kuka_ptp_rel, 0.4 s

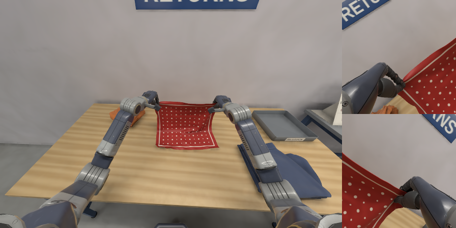R joints 42 48 -49 88 19 -51 21, 685 -271 1042, 53 1 -85, 84 -4 53, 0, tips 17 46 125, 26 51 126, 6 46 125, -10 43 56, -22 41 51. L joints 18 50 -37 81 24 -51 11, 699 86 1060, 49 -20 -85, -81 23 -53, 0, tips 13 -43 124, 23 -43 123, 8 -54 127, -10 -43 56, -22 -42 51. Torso joints 594. Base. Head 0 40. Camera 120 -1 1465, 76 0 -65, 0 -100 0

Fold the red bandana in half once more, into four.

R: PTP_REL {A1 -1.99, A2 -0.45, A3 -0.27, A4 -7.17, A5 -0.72, A6 7.93, A7 -1.54}
L: PTP_REL {A1 -0.60, A2 -2.68, A3 -0.16, A4 -3.11, A5 -1.77, A6 6.45, A7 -0.76}
